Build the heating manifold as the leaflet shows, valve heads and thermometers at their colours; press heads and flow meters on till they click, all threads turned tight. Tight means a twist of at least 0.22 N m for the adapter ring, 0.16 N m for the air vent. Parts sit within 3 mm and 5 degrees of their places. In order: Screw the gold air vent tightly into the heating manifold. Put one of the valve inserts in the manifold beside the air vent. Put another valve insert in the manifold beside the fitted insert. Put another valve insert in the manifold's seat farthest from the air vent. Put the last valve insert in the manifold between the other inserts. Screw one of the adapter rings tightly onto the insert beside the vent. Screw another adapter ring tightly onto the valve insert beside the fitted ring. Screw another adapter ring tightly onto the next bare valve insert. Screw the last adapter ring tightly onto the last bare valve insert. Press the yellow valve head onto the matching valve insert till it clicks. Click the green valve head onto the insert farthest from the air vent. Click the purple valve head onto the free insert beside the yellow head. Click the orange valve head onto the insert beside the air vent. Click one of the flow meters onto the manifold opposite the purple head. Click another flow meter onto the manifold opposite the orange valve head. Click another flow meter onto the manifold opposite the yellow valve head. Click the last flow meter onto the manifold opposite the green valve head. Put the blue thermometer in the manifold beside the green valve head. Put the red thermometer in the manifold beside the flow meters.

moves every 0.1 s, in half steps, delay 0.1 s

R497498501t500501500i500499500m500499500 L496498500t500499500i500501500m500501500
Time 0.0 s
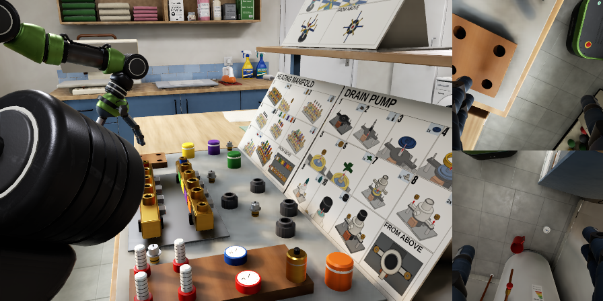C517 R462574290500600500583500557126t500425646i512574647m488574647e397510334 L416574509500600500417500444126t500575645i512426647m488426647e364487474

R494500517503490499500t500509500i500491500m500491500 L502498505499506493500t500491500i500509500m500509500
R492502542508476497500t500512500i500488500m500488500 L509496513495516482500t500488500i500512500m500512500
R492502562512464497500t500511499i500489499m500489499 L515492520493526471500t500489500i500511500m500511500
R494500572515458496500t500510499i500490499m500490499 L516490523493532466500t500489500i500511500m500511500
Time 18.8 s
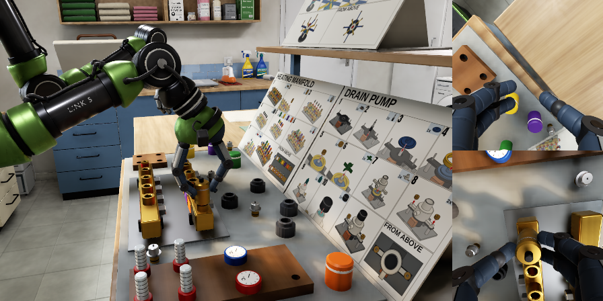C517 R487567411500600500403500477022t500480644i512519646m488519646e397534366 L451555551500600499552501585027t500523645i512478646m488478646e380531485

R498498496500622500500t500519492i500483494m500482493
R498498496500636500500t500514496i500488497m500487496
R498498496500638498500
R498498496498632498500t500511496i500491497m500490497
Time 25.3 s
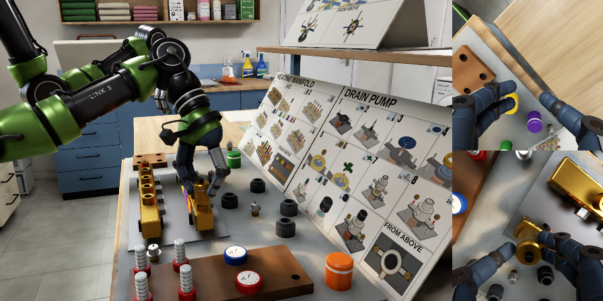C517 R487567410499600500415499552028t500476645i512521646m488521646e404533373 L451555551500600499552501585027t500523645i512478646m488478646e380531485

R500498500502360498500t500503501i500501501m500501501
R500498500502386496500t500503501i500502501
R502498500502430496500t500503499i500497500m500496499
R500498500502494498500t500512495i500490497m500489496
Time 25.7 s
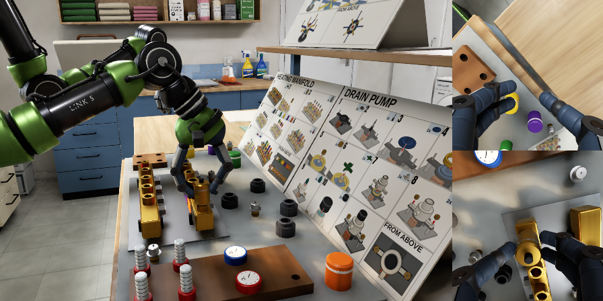C517 R487567411499600500402499481027t500478646i512523647m488522647e398534367 L451555551500600499552501585027t500523645i512478646m488478646e380531485

R498498498502558500500t500520491i500484494m500483494
R496498498500606500500t500516493i500488496m500486495
R496498498500630500500t500513494i500491497m500489496
R496496498498638498500t500515494i500490497m500487496
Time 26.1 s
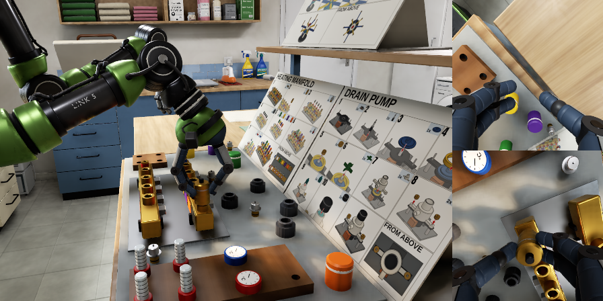C517 R487568410499600500401499513021t500481644i512518645m488519646e398534367 L451555551500600499552501585027t500523645i512478646m488478646e380531485

R496496498498640498500t500518493i500488496m500486495
R498496498498616498500t500509497i500494498m500493498
R498496498498572498500t500501500i500501500m500501500
R500496498500506500500t500498500i500502500m500502500
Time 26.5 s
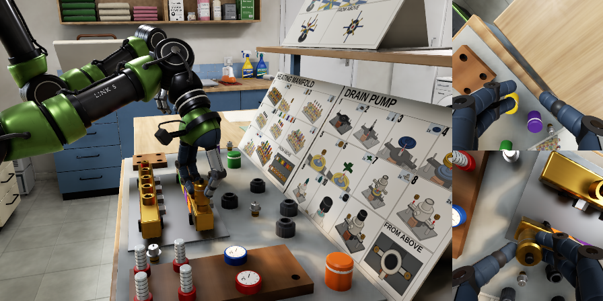C517 R486568410500600501436499576021t500480644i512518645m488519646e406532374 L451555551500600499552501585027t500523645i512478646m488478646e380531485

R500496500500440500500t500497500i500503500m500502500
R500498500500394500500
R498498498500372500500m500501500
R498500498500364498500t500502501i500497501m500496500
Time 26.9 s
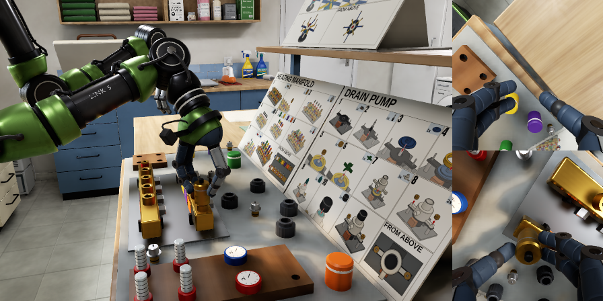C517 R487567411499600500414499552027t500477644i512521646m488522646e404533373 L451555551500600499552501585027t500523645i512478646m488478646e380531485

R500498500502362498500i500497501
R500498500502386496500t500498501i500497501
R500498500502430496500i500495500m500501500
R500498498502494498500t500504499i500497499m500498500
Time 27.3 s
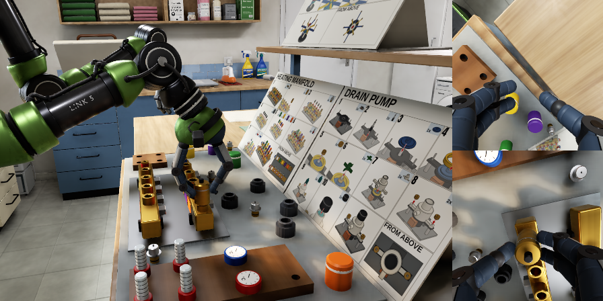C517 R487567411500600500403500477026t500476645i512519647m488519646e397534366 L451555551500600499552501585027t500523645i512478646m488478646e380531485

R500500496500560500500t500514495i500490496m500491497
R498500498500606500500t500522491i500484493m500484494
R500500498500630500500t500516494i500488495m500487495
R498498498500638498500t500514495i500489496m500488496
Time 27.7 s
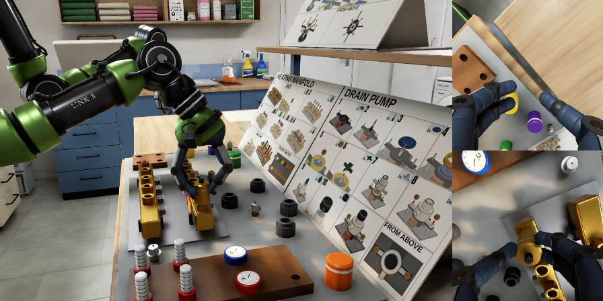C517 R487567410499600500401499513020t500480644i512517646m488518646e398534368 L451555551500600499552501585027t500523645i512478646m488478646e380531485

R498498498500640498500t500516494i500487495m500486495
R498496498498616498500t500508497i500494498m500493498
R500496498498570500500t500501500i500500501m500499500
R500498498498506500500t500498500i500501500m500501500
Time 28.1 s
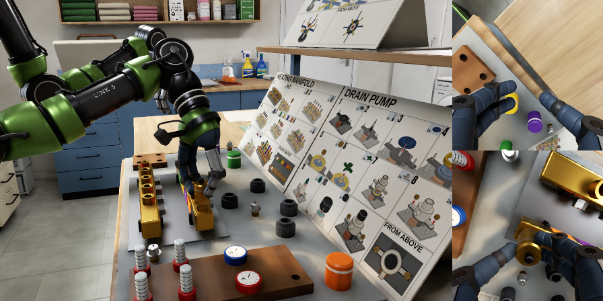C517 R486567410500600501439500579022t500480644i512518646m488519646e407532375 L451555551500600499552501585027t500523645i512478646m488478646e380531485

R500498498500440502500t500497500i500502500m500502500
R500500498500394502500i500502499m500502499
R500498498500370500500m500502500
R498498498500364498500t500502501i500501500m500496500
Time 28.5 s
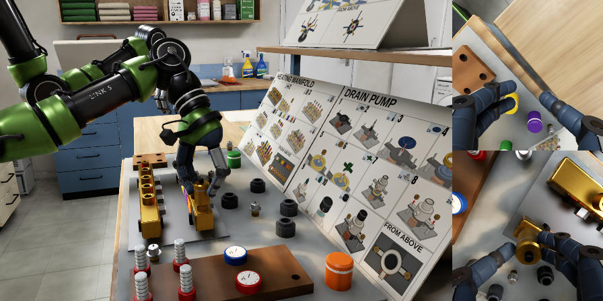C517 R487567411499600500415499552027t500477644i512521646m488521646e404533373 L451555551500600499552501585027t500523645i512478646m488478646e380531485

R498498500502362498500m500497501
R500498500502386496500t500503501i500501501m500496501
R500498500502430496500t500502500i500498500m500498500
R500498498502494498500t500511496i500491498m500491497
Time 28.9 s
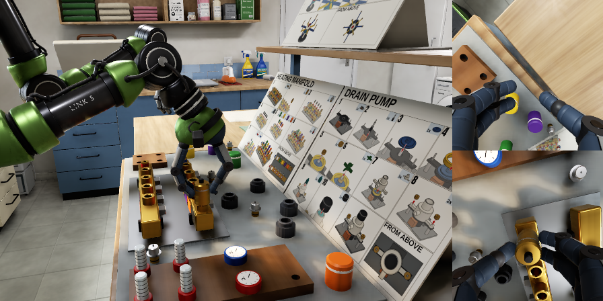C517 R487567411499600500402499482025t500478646i512522647m488519647e398534367 L451555551500600499552501585027t500523645i512478646m488478646e380531485

R498500496500558500500t500518492i500485495m500485494
R498500496500604500500t500518492i500486495m500484493
R498498496500630500500t500515495i500489497m500486495
R498498496500638498500
